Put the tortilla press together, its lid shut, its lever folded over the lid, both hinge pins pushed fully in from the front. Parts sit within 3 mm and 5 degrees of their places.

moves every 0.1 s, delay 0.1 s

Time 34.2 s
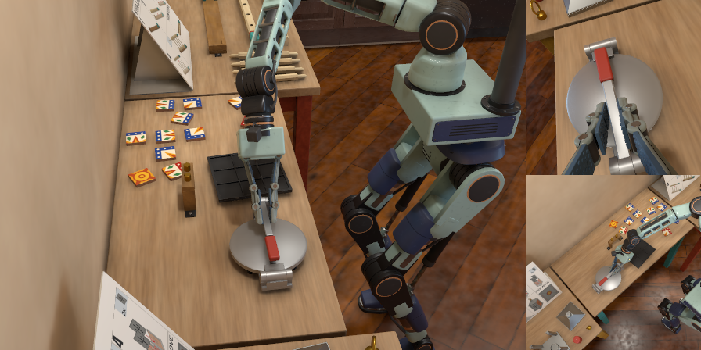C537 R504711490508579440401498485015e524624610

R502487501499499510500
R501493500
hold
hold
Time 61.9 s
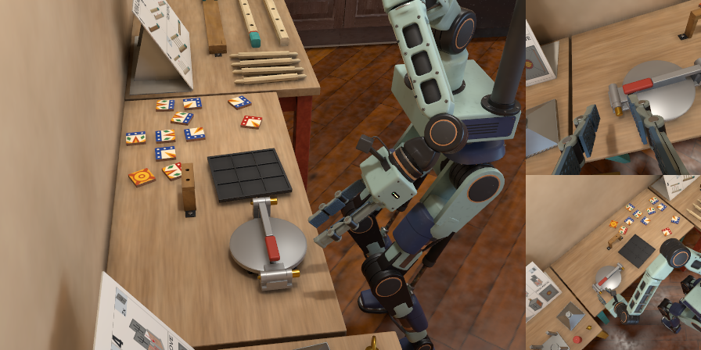C537 R531694459429570491487500599044e561590532

hold
hold
hold
hold
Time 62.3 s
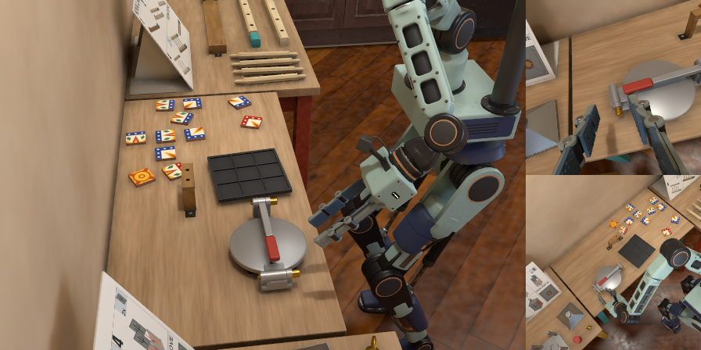C537 R531694459429570491487500599044e561590532

done
